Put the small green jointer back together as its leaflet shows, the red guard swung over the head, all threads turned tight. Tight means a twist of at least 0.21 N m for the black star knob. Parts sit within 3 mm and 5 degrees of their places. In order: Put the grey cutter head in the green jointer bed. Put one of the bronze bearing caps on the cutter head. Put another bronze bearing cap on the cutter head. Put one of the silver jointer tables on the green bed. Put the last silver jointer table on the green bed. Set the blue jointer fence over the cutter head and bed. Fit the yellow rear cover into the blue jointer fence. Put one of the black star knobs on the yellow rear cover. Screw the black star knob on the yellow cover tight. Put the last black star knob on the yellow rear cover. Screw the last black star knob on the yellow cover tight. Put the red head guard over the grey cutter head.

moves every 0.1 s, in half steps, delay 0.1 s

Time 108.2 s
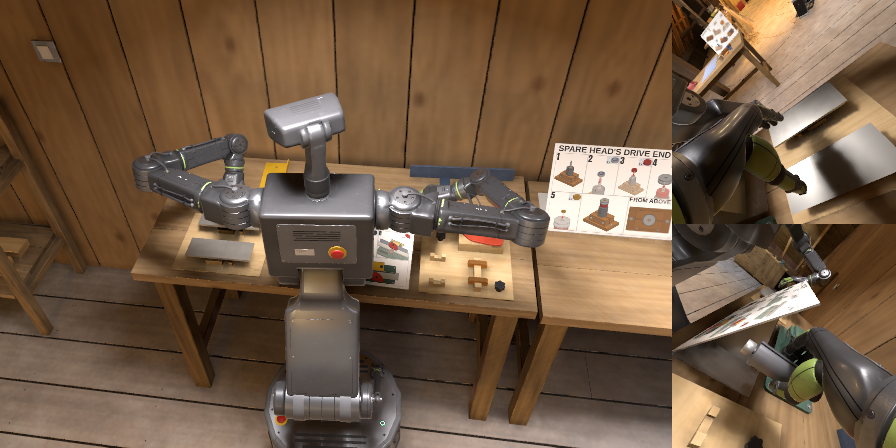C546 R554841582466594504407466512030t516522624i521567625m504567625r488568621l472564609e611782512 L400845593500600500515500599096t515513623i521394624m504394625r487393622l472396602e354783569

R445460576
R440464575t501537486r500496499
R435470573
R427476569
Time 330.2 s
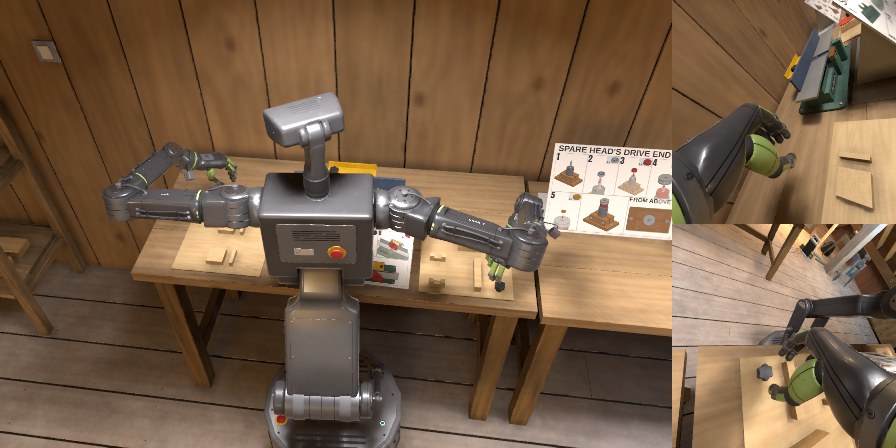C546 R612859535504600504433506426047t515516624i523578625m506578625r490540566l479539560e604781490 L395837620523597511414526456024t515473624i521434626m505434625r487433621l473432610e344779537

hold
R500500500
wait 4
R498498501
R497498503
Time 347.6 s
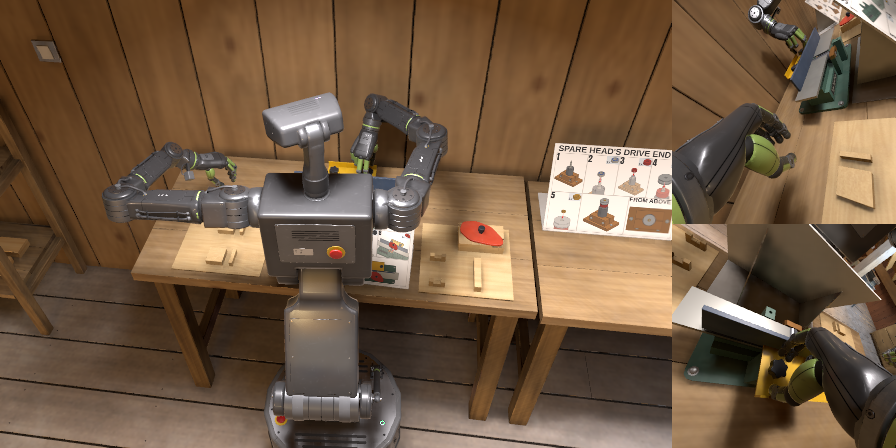C546 R513843639502600504456504410045t515516624i524577625m506575625r490540566l478539559e560783599 L394837621523597511414526456024t515473624i521434626m505434625r487433621l473432610e344780536

Rt500505500i500496500m500496500
R503500497t500504500i500496500m500496500
Rt500504500m500495500
Rt500504500i500496500
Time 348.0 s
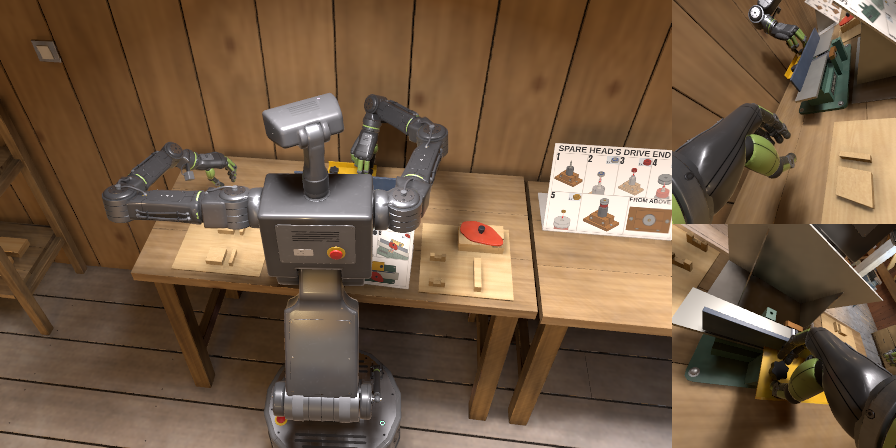C546 R514843638502600504456505410033t515522624i523571625m506570625r490540566l478539559e560783599 L394837620523597511414526456024t515473624i521434626m505434625r487433621l473432610e344780536

Rt500505500i500496500m500495500
Rt500505500m500501500
Rt500501499i500501500m500498499
Rt501508498i500497499m500495498r500500499
Rt501514496i499494498m500491497r500500497l501500497
Rt501512497
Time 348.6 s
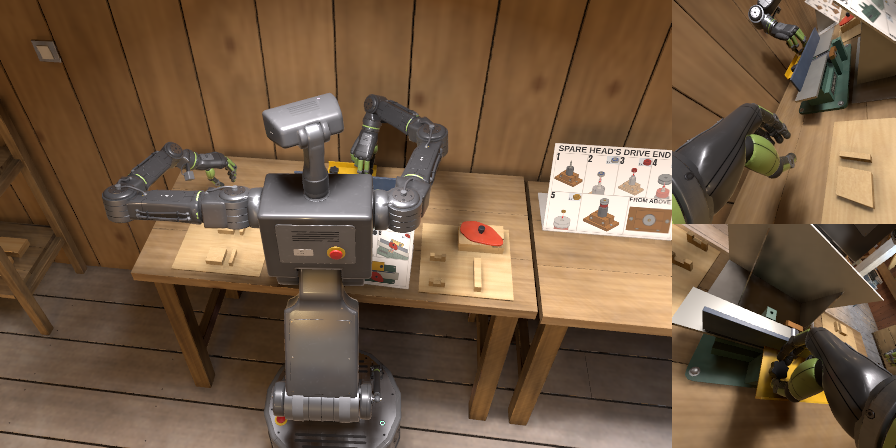C546 R514843638502600505456505410028t515525624i524569625m506568625r490540565l478539559e560783599 L394837621523597511414526456024t515473624i521434626m505434625r487433621l473432610e344780536

R501498497500514500500t501512497i499494499r500500497
R501498497500536500500r500500497l501500498
R502496499500560500500l501501498e544498480
R502496499501578502500r500500497l500500498
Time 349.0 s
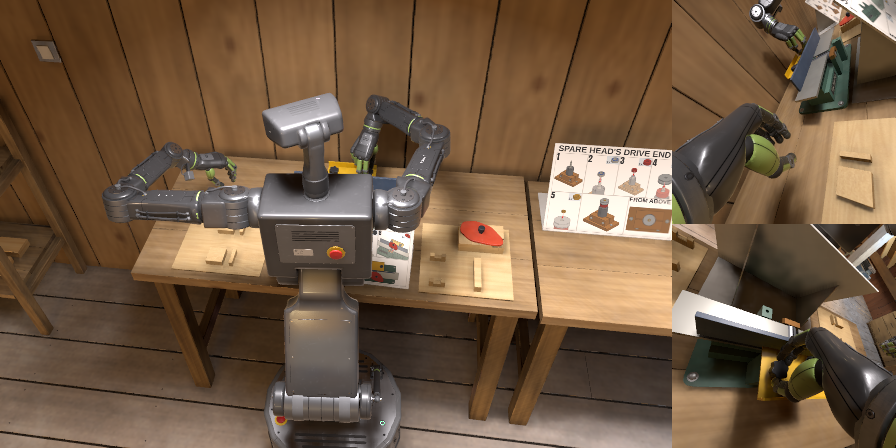C546 R514843638503600504445505417026t515526624i524568625m506567625r490540562l479540556e563783598 L394837621523597511414526456024t515473624i521434626m505434625r487433621l473432610e344780536

R502498499501594502500t501513497l500500498e572494463
R502496499502606499500t501515496i499493498m500491497r500501497l500500498
R502496499502606499500t501517496i499492498m499490497l500501498
R502496499501600502500r500501498e556470456 Le501498502
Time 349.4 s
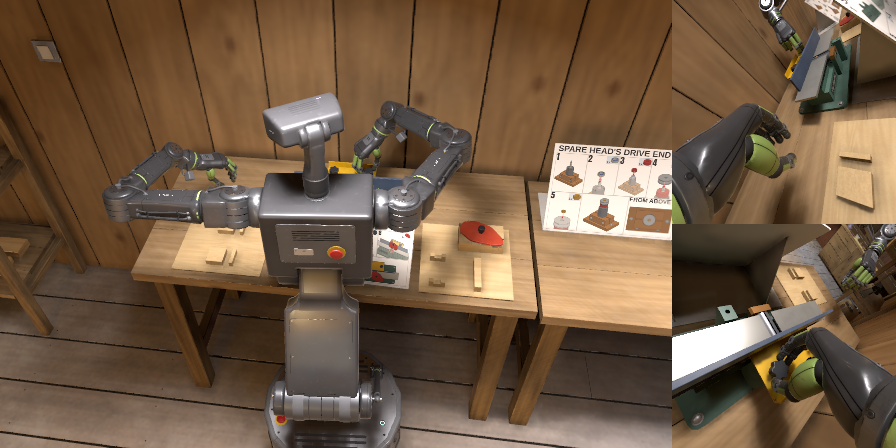C546 R514843638506600501404506471026t515527624i524568625m506567625r490540559l479540553e578782590 L394838621523597511414526456024t515473624i521434626m505434625r487433621l473432610e344780536

R502494499501592502500t502517495r500501498l500501499e539454467
R502496499501580502500l500501499
R502496499501570502500e512458485
R502496499500566500500r499502499
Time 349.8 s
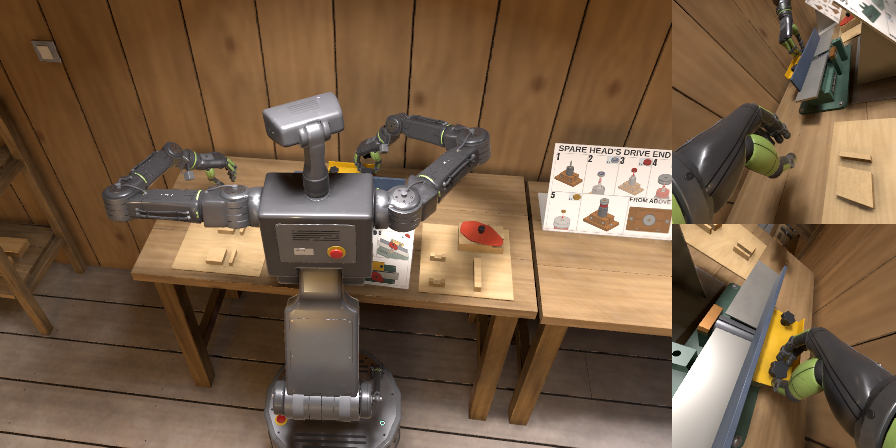C546 R514843638505600498408506539025t515527624i524567625m506566625r490542556l478541551e587774582 L394837621523597511414526456024t515473624i521434626m505434625r487433621l473432610e344780537

R501496497500564500500e502482495
R501496497500564500500e507514495
R502496499500566500500
R502496499500570500500
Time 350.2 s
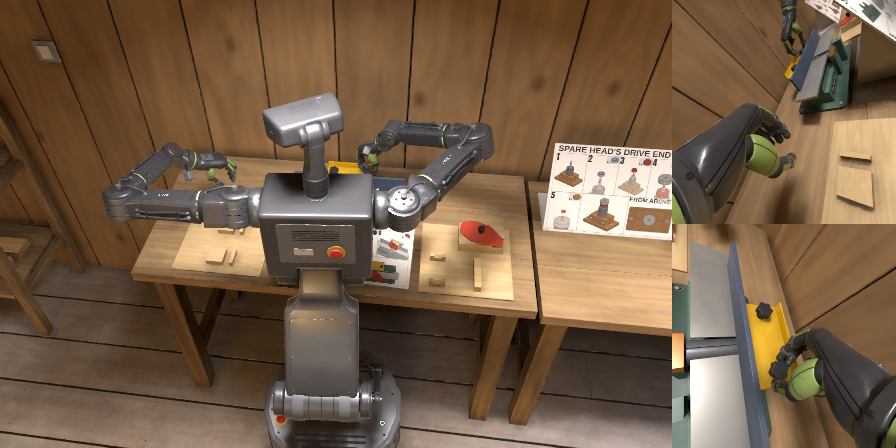C546 R514843638503600495437506578025t515527624i524567625m505566625r490543556l478542551e588771580 L394837621523597511414526456024t515473624i521434626m505434625r487433621l473432610e344780537

R502496499502580499500
R502496499500592500500
R502496499500602500500
R502496499499610498500
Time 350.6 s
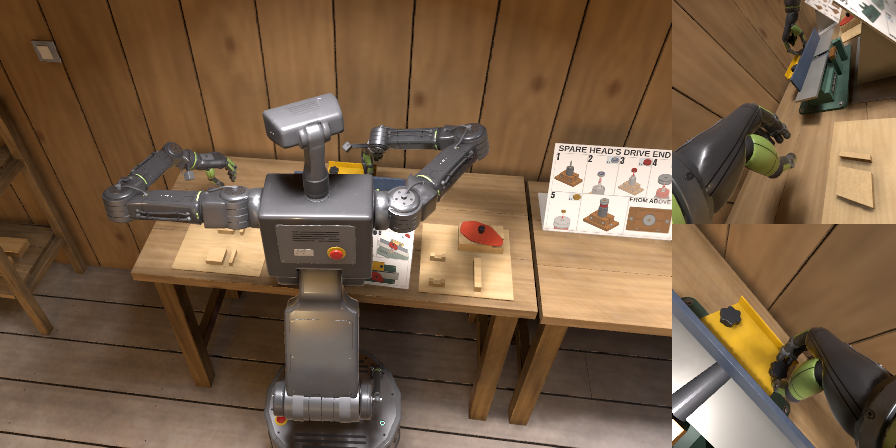C546 R514843638500600494493506600025t515526624i524567625m505566625r489543556l478542551e584773585 L394837621523597511414526456024t515473624i521434626m505434625r487433621l473432610e344780536

R502496499499614498500e419506553
R502496499499614498500
R501496497499614498500e417510541
R501496497500614500500e419492534
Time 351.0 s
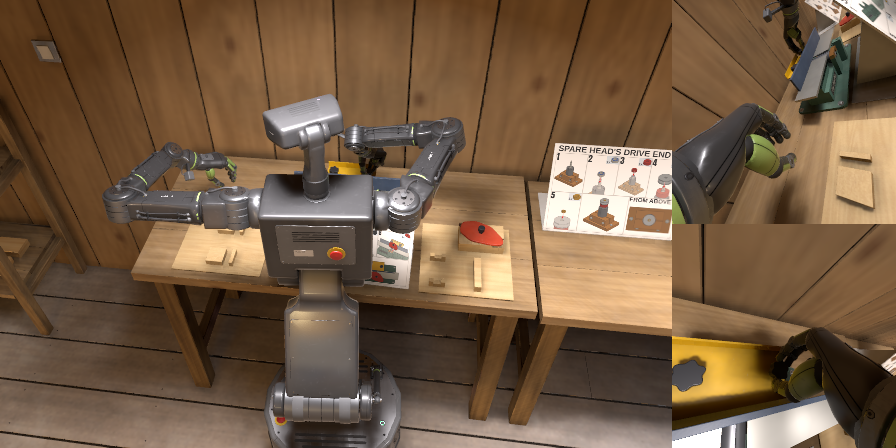C546 R514843638496600496570505572025t514526624i524566625m505566625r489543556l478542551e568775595 L394838621523597511414526456024t515473624i521434626m505434625r487433621l473432610e344781536

R501496497500606500500e420470527
R501496496497596499500e428458518
R501496497498580501500e446464509
R499494498498562501500
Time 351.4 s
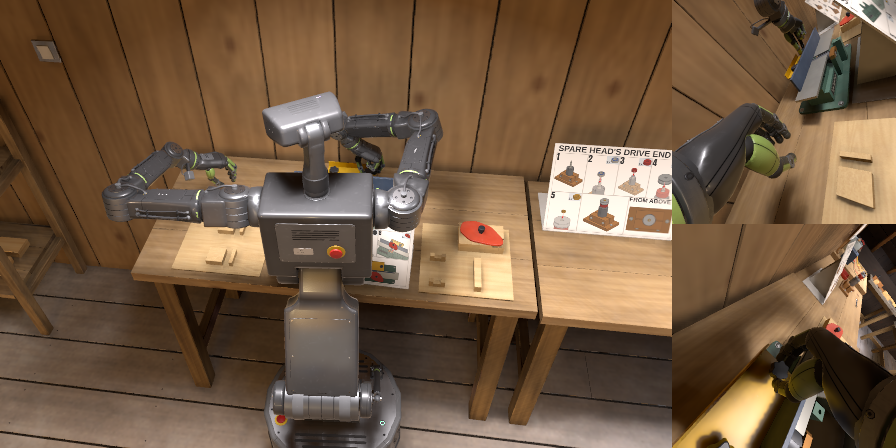C546 R513843638495600500600505500025t514526624i524567625m505566625r489543556l478542551e552770601 L394837621523597511414526456024t515473624i521434626m505434625r487433621l473432610e344780537

R499494498498538501500
hold
R501496497501504502500
hold
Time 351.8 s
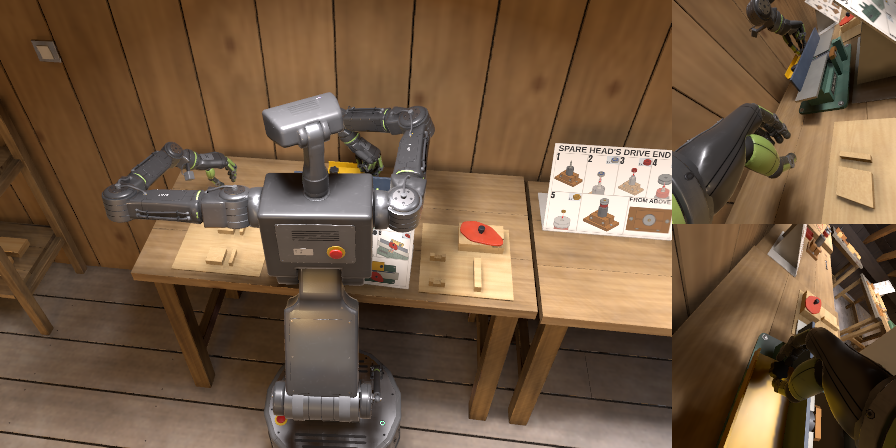C546 R513843638496600501595504470025t514527624i524567625m505567626r489543556l478542551e548770602 L394837621523597511414526456024t515473624i521434626m505434625r487433621l473432610e344780536

hold
Rt503515496m501492497
R501496497501498502500t501506499i499497499m500497499
R501494497500492500500t500499500i500501500m500501500
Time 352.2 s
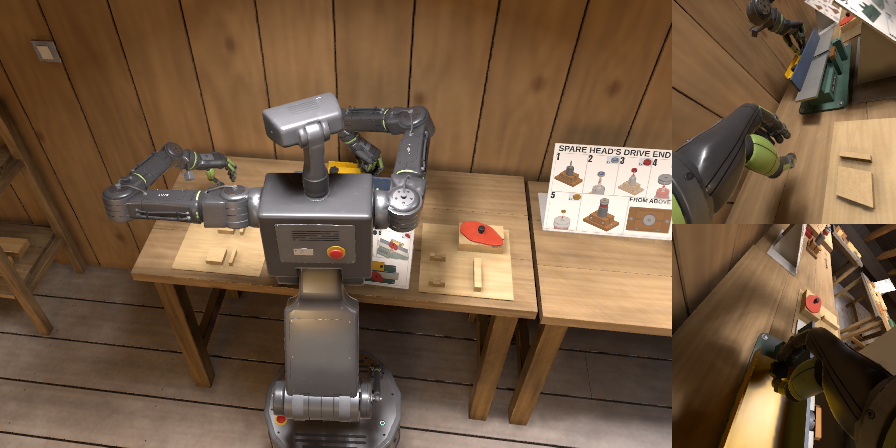C546 R513843638495600501595505470025t514527624i524567625m506567626r489543556l478542551e548770602 L394837621523597511414526456024t515473624i521434626m505434625r487433621l473432610e344780536

R502494499500486500500t500497500i500503500m499503500
R502494499500472500500t500496500i500504500m500504500
R502496499500454500500t500490500i500510500m500511499r500498504l501498502
R503496497500432500500t500492500i500508500m501510499r500499503l501497503e523478492
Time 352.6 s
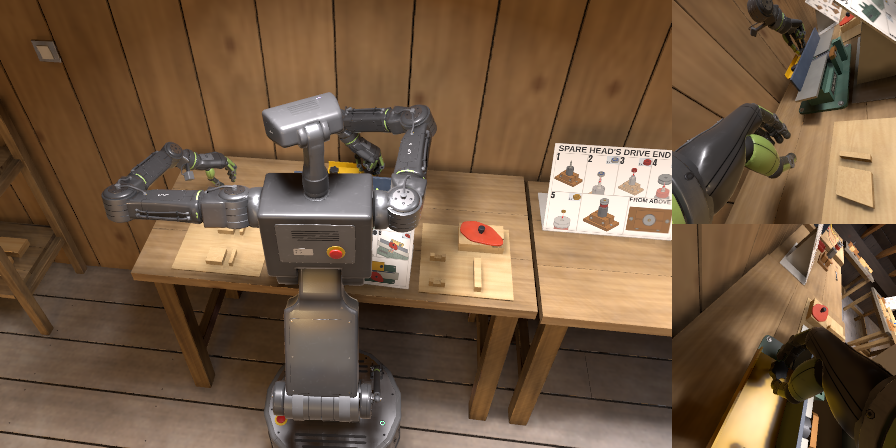C546 R513842638495600501599505487033t514523624i524571625m505571626r489543556l478542551e549768601 L394837621523597511414526456024t515473624i521434626m505434625r487433621l473432610e344780536

R504496499500414500500i500505500m501506499r500498507l500498505
R504494499500402500500r500500504l500499504e546472481
R504496499500392500500m500499500r500500504
R501496497498388501500r500500502l501500502e569476466
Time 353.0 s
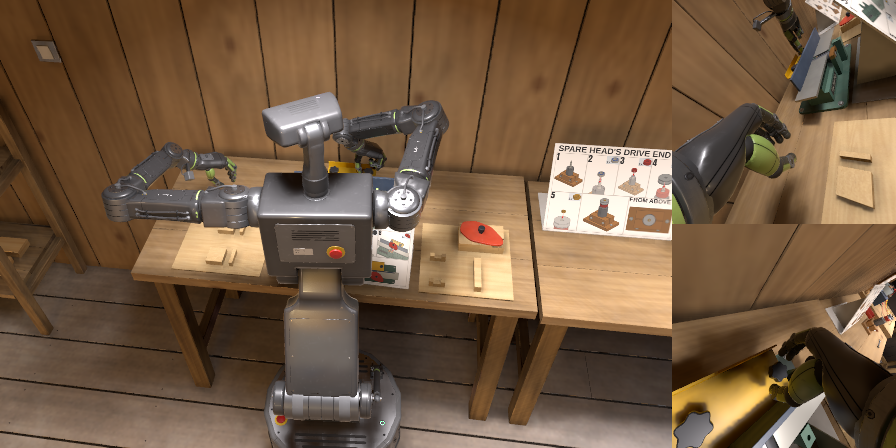C546 R513841638496600497585505552047t514516624i524578625m506579625r490541562l478539556e557763598 L394838621523597511414526456024t515473624i521434626m505434625r487433621l473432610e344780536

R501498497498388501500t501500500r500500502l501500502
R501498497501390502500r500500502e578494457
R501498497501392502500l500500502
R501498497501400502500r500499501e560500459
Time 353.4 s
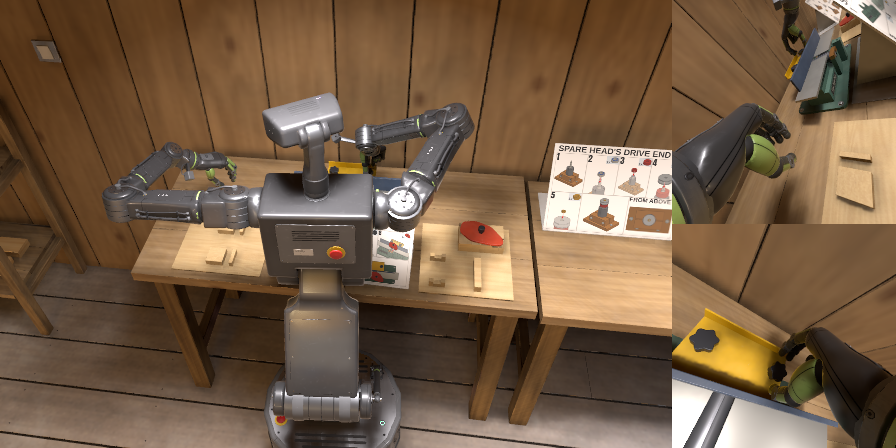C546 R513841638500600494516506599047t515516624i524578625m506578625r490541565l479539558e573760590 L394837621523597511414526456024t515473624i521434626m505434625r487433621l473432610e344780536

R502500499501408502500e539490467
R502498499499418503500r500499501
R502498499499432503500e512484485
R502498499501442502500
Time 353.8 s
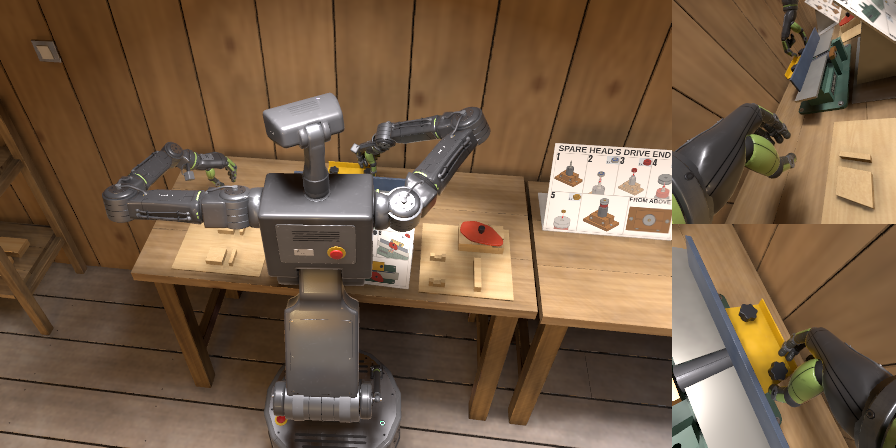C546 R513841638503600495451506587047t515516624i524578625m506578625r490540566l478539560e582758583 L394837621523597511414526456024t515473624i521434626m505434625r487433621l473432610e344780537

R502498499501446502500e518532496
R504498499500444500500e528568496
R504498499500438500500e526586497
R503498497501436502500e510582505
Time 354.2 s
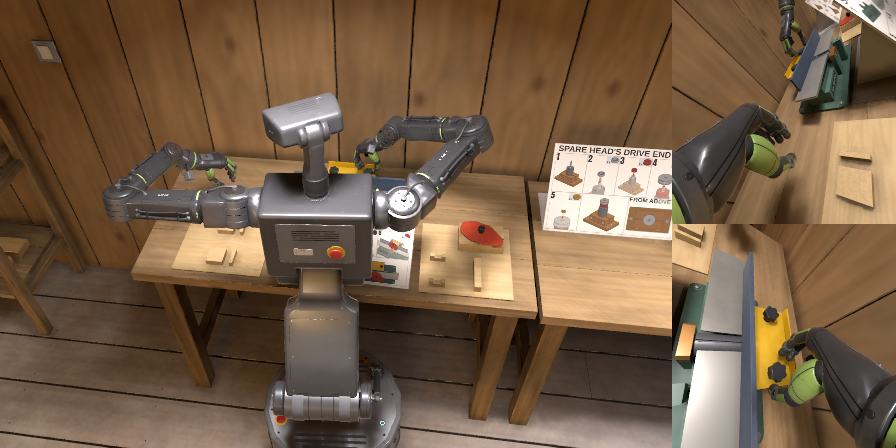C546 R513841638505600497419506558047t515516624i524578625m506578625r490540566l478539560e586764581 L394837621523597511414526456024t515473624i521434626m505434625r487433621l473432610e344780537

R503500497501434502500
R502500499502422499500
R501500497502408499500
R501500497500398500500
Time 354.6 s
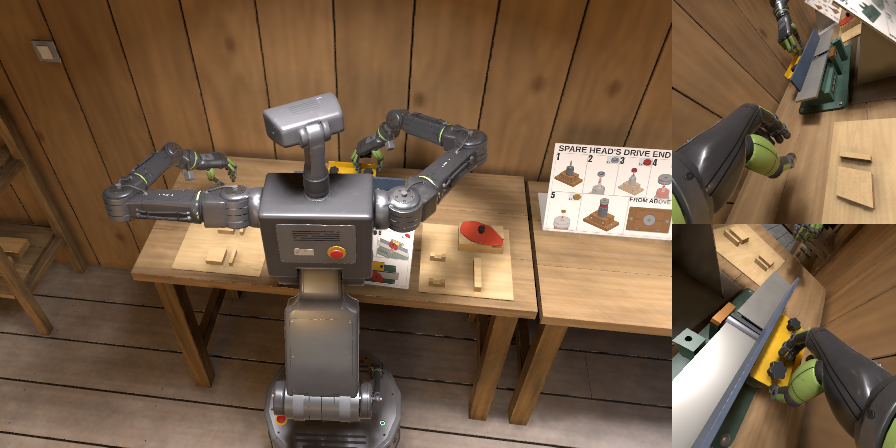C546 R514842638506600500400506506047t515516624i524578625m506578625r490540566l478539560e585778584 L394837621523597511414526456024t515473624i521434626m505434625r487433621l473432610e344780537

R501504497500392500500e424520553
R501506497500394500500
R503506497502402499500
R503504497502420499500e431500534
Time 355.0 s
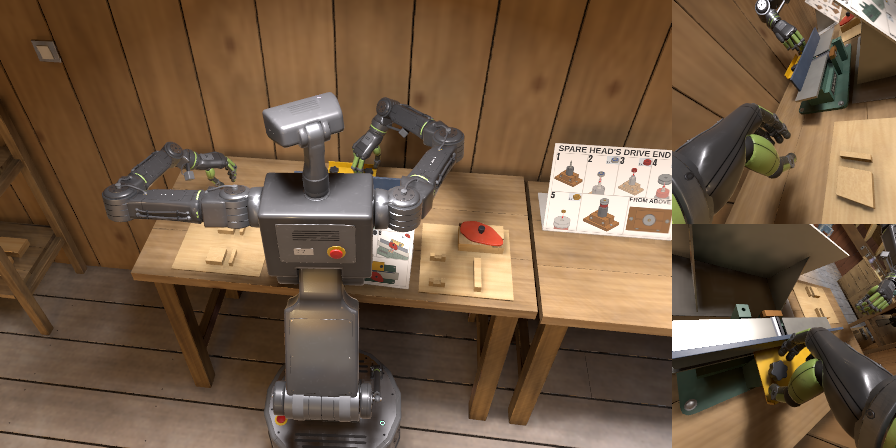C546 R514843638503600503426505433047t515516624i524578625m506578625r490540566l478539560e571783594 L394837621523597511414526456024t515473624i521434626m505434625r487433621l473432610e344780536

R504504499501440497500
R505502496501462497500
hold
Rm502504501
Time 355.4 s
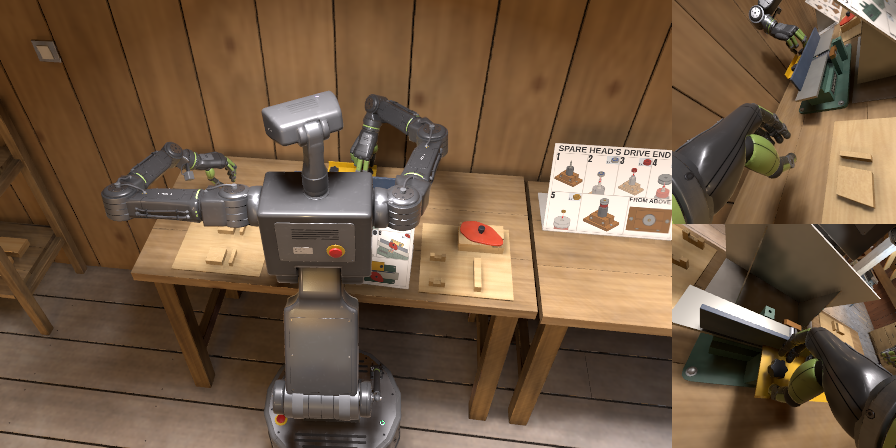C546 R513843639501600504456504410045t515516624i524577625m505574625r490540566l478539560e560783599 L394838621523597511414526456024t515473624i521434626m505434625r487433621l473432610e344779536

R506502494m502505501
Rm502506501
Ri500501500m502506501
Rm503507501
Rm503508501
hold
Rt500503500i500497500m501500500
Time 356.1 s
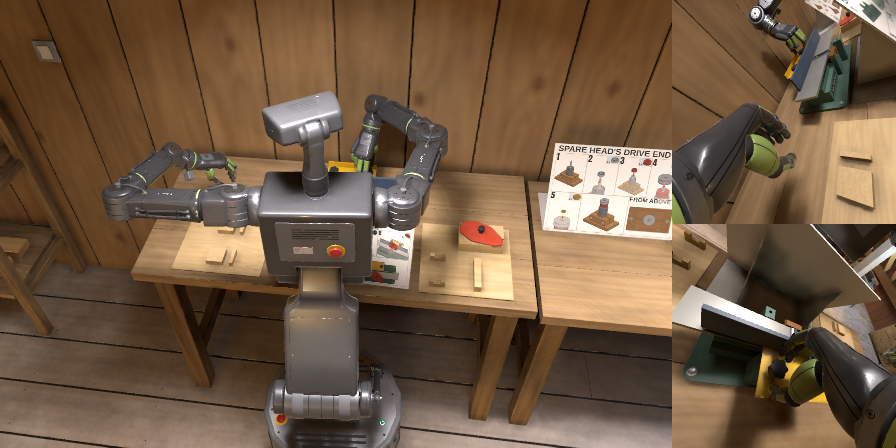C546 R513843639501600504456504410045t515516624i524578625m506575625r490540566l478539560e560783599 L394837621523597511414526456024t515473624i521434626m505434625r487433621l473432610e344779536

Rt500505500i500495500m500496500
Rm500495500
Rt500504500i500495500m500495500
Rt500503500i500496500m500495500
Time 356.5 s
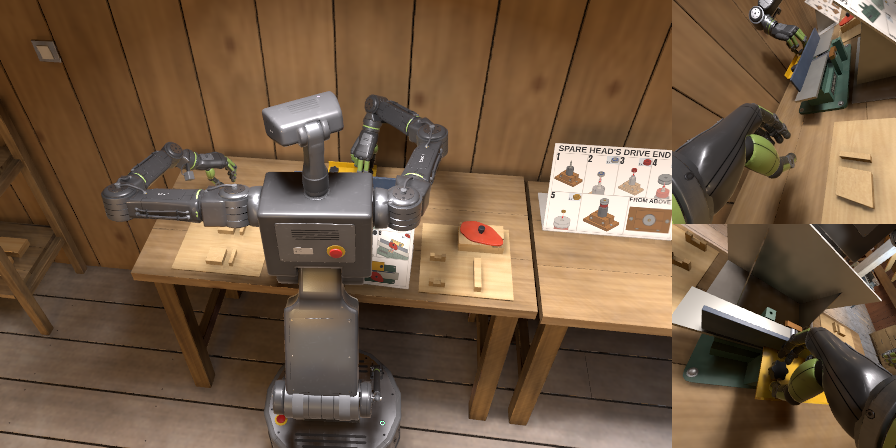C546 R514843638501600504456504410036t515520624i524573625m506570625r490540566l478539560e560783599 L394837620523597511414526456024t515473624i521434626m505434625r487433621l473432610e344779536

Rt500503500i500496500m500496500
Rt500503500i500496500m500501500
Rt500504500i500496500m500501500
Ri500496500
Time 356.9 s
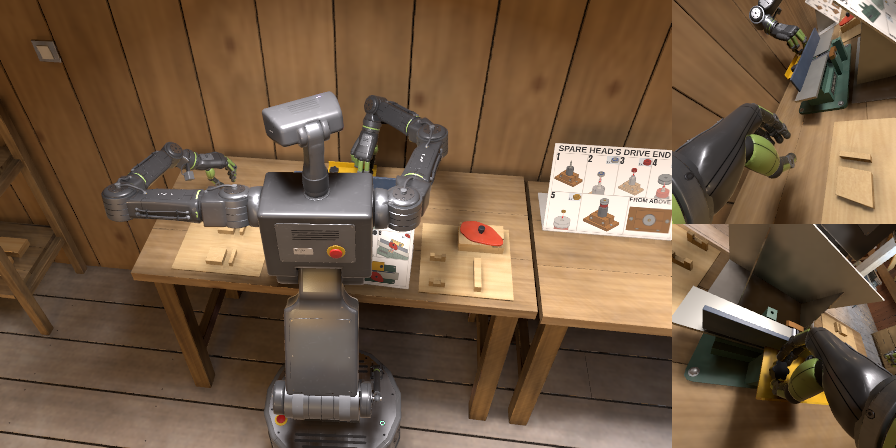C546 R514843638502600505456505410029t515524624i524568625m506568625r490540566l478539560e560783599 L394837621523597511414526456024t515473624i521434626m505434625r487433621l473432610e344779537

Rt500504500i500501500
Ri499497499m500497499
Rt500510497i499494498m500494498r500500497l501501498
Rt501517496i499490498m500491497
R501498497500518500500t501517495i499490498m500491497r500500497l501501497
R502498499500542500500i499490498m500491497r500500497l501500497
R502498499500564500500t502517495e547498478
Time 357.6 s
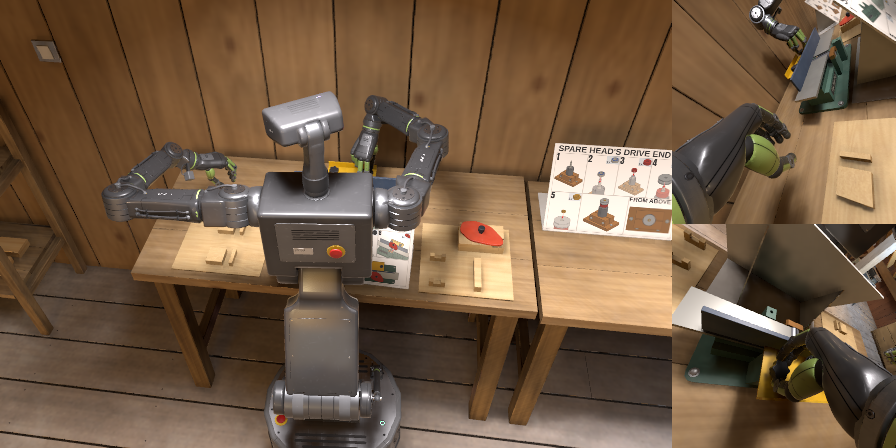C546 R514844638503600504452505413025t515527624i524567625m506567625r490540563l479540557e561783598 L394837621523597511414526456024t515473624i521434626m505434625r487433621l473432610e344779537

R502496499500582500500r500500497l500500498
R502496499502596499500r500500497l500500498e573494461
R503496501503606501500
R503496501501606502500r500501497l500501498e568478454
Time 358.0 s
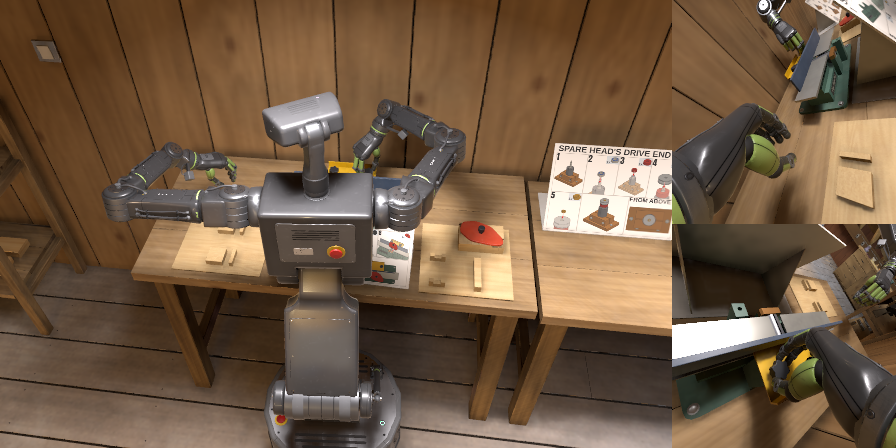C546 R514844638506600502411506455025t515527624i524567625m507567625r490540560l479540555e574783592 L394837621523597511414526456024t515473624i521434626m505434625r487433621l473432610e344779537

R501494502501600502500
R501494502502590499500e537458467
R503494501503576501500i498490497r500501499l500501498
R503494501501568502500e512456485
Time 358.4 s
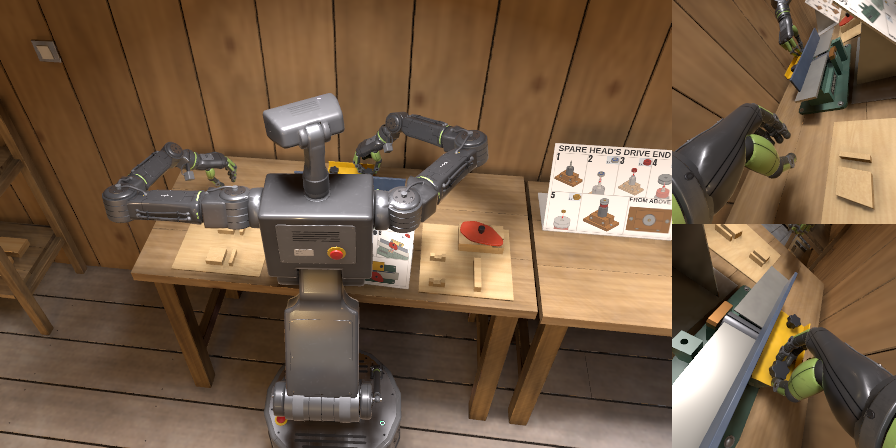C546 R514843638506600498404506528025t516527624i524567625m507567625r490541557l478541553e586777583 L394837620523597511414526456024t515473624i521434626m505434625r487433621l473432610e344780536

R502494499500564500500
R502494499500564500500r500501499e502480495
R502494499500564500500e504516499
R502494499502566499500
